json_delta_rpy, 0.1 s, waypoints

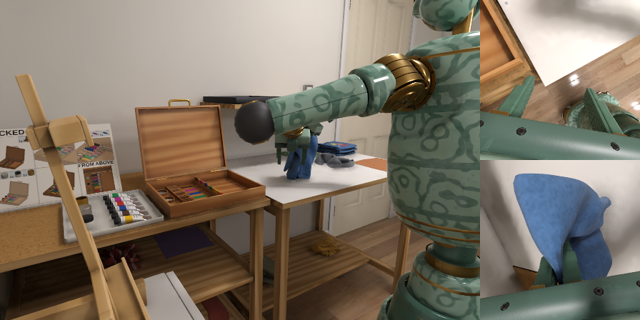R 659 10 175, 51 4 -86, -86 -8 -51, 8. L 425 237 161, 38 -28 -88, -58 -81 0, 70. Base. Camera -382 841 397, 87 -44 -23, -45 -89 0

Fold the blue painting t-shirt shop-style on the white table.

{"right": {"position": {"x": -24.1, "y": -1.4, "z": -22.4}, "rotation": {"roll": 0.5, "pitch": -2.4, "yaw": 0.0}, "grip": 0.04}, "left": {"position": {"x": -0.2, "y": 0.7, "z": 0.3}}, "base": {"forward": 0.1, "left": -0.1, "turn_left": 0.0}}
